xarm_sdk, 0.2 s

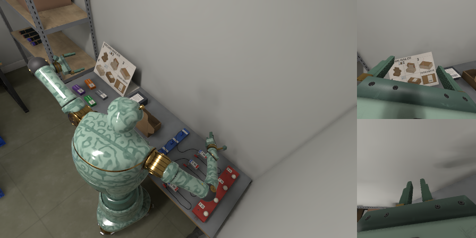R 572 -388 190, 90 35 -24, 1 -58 -81, 21. L 391 631 404, 95 -29 -7, -30 -86 -41, 110. Base. Camera -329 -389 1394, 58 18 -80, 49 -85 17
right.set_servo_cartesian([571.9, -387.9, 189.7, -106.6, -32.0, -59.6])
right.set_gripper_position(160)
left.set_servo_cartesian([391.2, 631.4, 403.7, -99.7, -65.5, -98.2])
left.set_gripper_position(850)
base.move(0.0, 0.0, 0.0)

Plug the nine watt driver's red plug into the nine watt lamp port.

right.set_servo_cartesian([553.1, -408.7, 153.5, -116.1, -16.3, -65.7])
left.set_servo_cartesian([391.5, 631.4, 403.6, -99.7, -65.5, -98.2])
base.move(0.1, 0.0, 0.0)
